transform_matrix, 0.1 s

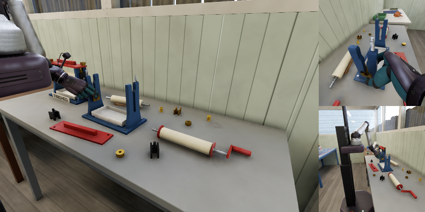R 410 132 107, 62 0 -78, 1 -100 1, 45, tips 15 17 124, 24 76 125, 6 77 125, -10 40 63, -21 39 59. Base. Camera -84 -565 397, 78 48 -40, 53 -85 2
matrix: 0.783 0.008 0.623 0.410 0.014 -1.000 -0.004 0.132 0.622 0.012 -0.783 0.107; gripper: 0.045; thumb: 0.015 0.017 0.124; index: 0.024 0.076 0.125; middle: 0.006 0.077 0.125; ring: -0.010 0.040 0.063; little: -0.021 0.039 0.059
base: 0.000 0.000 0.000

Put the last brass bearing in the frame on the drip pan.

matrix: 0.783 0.007 0.623 0.382 0.013 -1.000 -0.005 0.131 0.622 0.012 -0.783 0.144; gripper: 0.048; thumb: 0.015 0.016 0.124; index: 0.024 0.078 0.125; middle: 0.006 0.079 0.125; ring: -0.010 0.040 0.065
